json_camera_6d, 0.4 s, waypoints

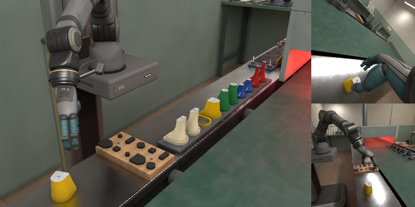R -181 75 709, 1 90 44, 9 44 -89, 51, tips 13 8 105, 20 71 105, 5 71 106. Base. Camera 1277, 0 -90 -44
{"arm": {"position": [-0.181, 0.075, 0.709], "rotation": [0.996, -0.053, 0.078, 0.094, 0.439, -0.893], "gripper": 0.051, "thumb": [0.013, 0.008, 0.105], "index": [0.020, 0.071, 0.105], "middle": [0.005, 0.071, 0.106]}, "base": [0.000, 0.000, 0.000]}

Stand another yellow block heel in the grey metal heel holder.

{"arm": {"position": [-0.216, 0.138, 0.705], "rotation": [0.962, 0.116, -0.248, -0.273, 0.420, -0.866], "gripper": 0.051, "thumb": [0.013, 0.007, 0.105], "index": [0.020, 0.071, 0.105], "middle": [0.005, 0.071, 0.106]}, "base": [0.000, 0.000, 0.000]}
